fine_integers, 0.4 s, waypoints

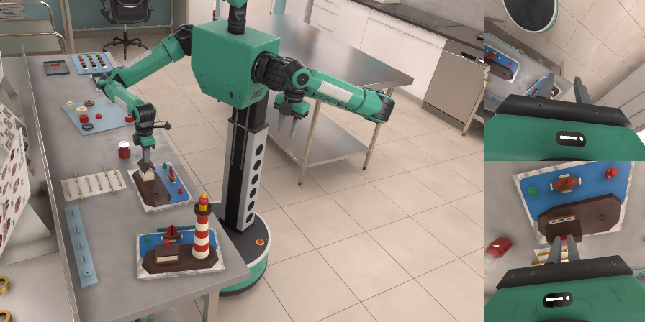R 502 -59 132, 1 2 -100, 41 91 2, 13. L 306 451 410, 0 -2 -100, 1 100 -2, 40. Base. Camera 1384 1017 1085, -68 -47 -56, -61 78 10
50194,-5867,13241,6605,30686,260,1273,30609,45132,41029,-152,-31383,317,3995,0,0,0

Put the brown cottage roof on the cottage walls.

50274,-5995,13274,6500,30714,250,48,30602,45102,41040,-149,-31385,295,3995,-14,-22,-3
